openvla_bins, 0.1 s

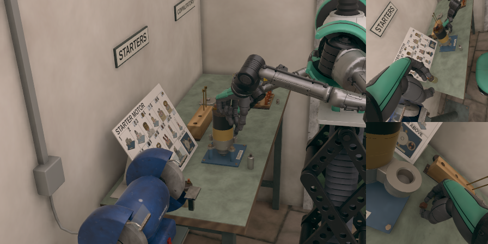R 193 52 2014, 5 90 43, -95 -9 31, 9, tips 15 30 124, 15 64 125, 7 43 74, -10 40 66, -22 40 59. L 153 2 1384, 5 90 44, 38 39 -84, 24, tips 15 -27 124, 23 -67 125, 6 -66 125, -10 -41 66, -21 -39 60. Base. Camera 956, -5 -90 -44

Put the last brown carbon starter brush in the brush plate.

128 128 128 128 128 128 10 128 129 128 128 126 128 128 128 128 128 128 128 128 128 128 128 128 128 128 128 128 65 128 128 128 128 128 128 128 128 128 128 128 128 128 128 128 128 128 128
